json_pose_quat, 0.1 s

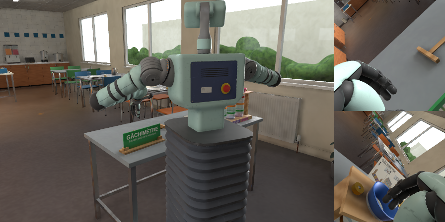R 498 -382 334, 31 -13 -94, 94 -11 33, 31, tips 13 18 104, 18 62 105, 4 62 105. L 461 202 218, 3 -10 -99, -96 -28 0, 25, tips 13 -20 104, 17 -58 105, 4 -59 105. Base. Camera -969 574 621, 90 -36 -25, -38 -93 -1
{"right": {"position": [0.498, -0.382, 0.334], "rotation": [0.153, 0.743, 0.647, 0.077], "gripper": 0.031, "thumb": [0.013, 0.018, 0.104], "index": [0.018, 0.062, 0.105], "middle": [0.004, 0.062, 0.105]}, "left": {"position": [0.461, 0.202, 0.218], "rotation": [0.032, 0.799, -0.599, 0.043], "gripper": 0.025, "thumb": [0.013, -0.020, 0.104], "index": [0.017, -0.058, 0.105], "middle": [0.004, -0.059, 0.105]}, "base": [0.000, 0.000, 0.000]}

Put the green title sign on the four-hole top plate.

{"right": {"position": [0.462, -0.365, 0.350], "rotation": [0.084, 0.731, 0.676, 0.043], "gripper": 0.032}, "left": {"position": [0.470, 0.176, 0.190], "rotation": [0.037, 0.814, -0.577, 0.054], "middle": [0.004, -0.058, 0.105]}}
